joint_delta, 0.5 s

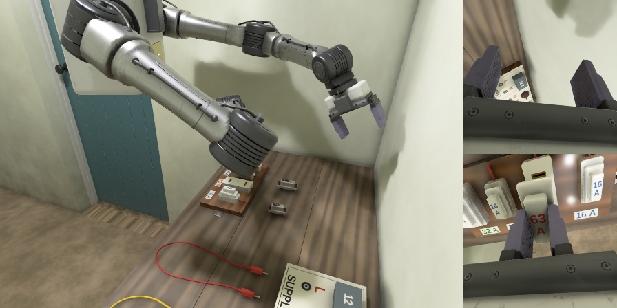R joints 60 27 -101 123 47 -90 -55, 328 -64 119, 13 -6 -99, -41 -91 0, 21. L joints 80 -8 -89 58 61 -58 -56, 641 -188 287, 46 -33 -82, 64 -52 56, 86. Torso joints 456. Base. Camera 324 -851 570, -1 88 -48, 100 1 -1

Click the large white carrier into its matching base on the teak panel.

R492502484492479516480479
